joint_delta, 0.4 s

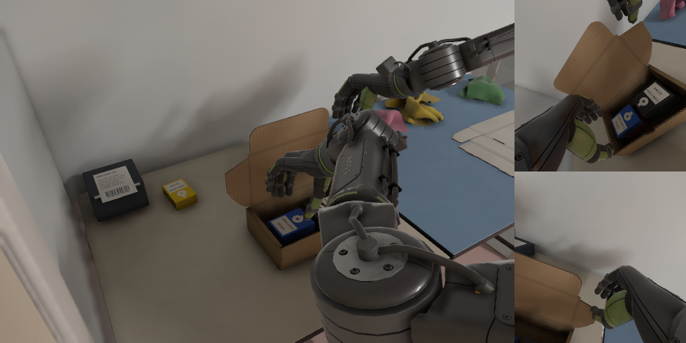R joints 89 39 -106 91 31 -53 109, 653 -177 204, 34 23 -91, 89 -38 24, 22, tips 15 28 124, 21 65 125, 4 65 125, -12 66 122, -28 68 110. L joints 73 18 -87 81 33 -67 52, 609 40 139, 14 20 -97, -95 30 -8, 53, tips 15 -13 124, 21 -80 125, 4 -81 125, -13 -81 121, -27 -83 109. Torso joints 439. Base. Camera 273 494 616, 56 -59 -59, -74 -67 -3

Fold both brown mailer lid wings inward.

R500501500499500501499501t500500500i500500500m500500500r500501500l500501500 L516597597486652630407487t500493500i500507500m500508500r500508500l500507500 B500500500
